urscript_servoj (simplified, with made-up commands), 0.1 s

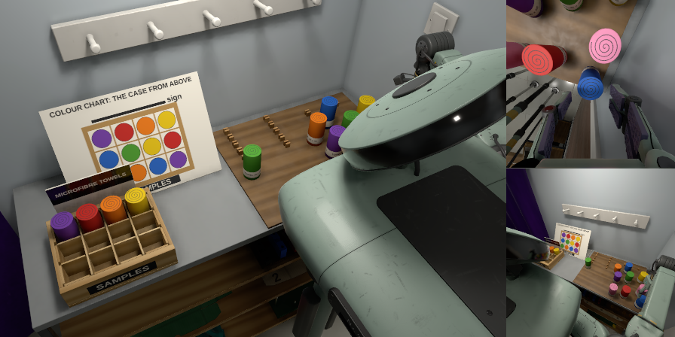R joints 109 110 -76 93 -72 107 -31, 462 -437 938, -10 -3 -99, 33 -94 0, 64. Torso joints 545. Base. Camera -128 406 1709, 60 -32 -73, -45 -89 2
servoj([1.9019, 1.9131, -1.3202, 1.6246, -1.2613, 1.8748, -0.5448])
rq_move(120)
set_torso([0.545])
set_base([0.000, 0.000, 0.0000])

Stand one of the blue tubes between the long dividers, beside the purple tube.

servoj([1.9032, 1.9078, -1.3245, 1.6310, -1.2657, 1.8694, -0.5419])
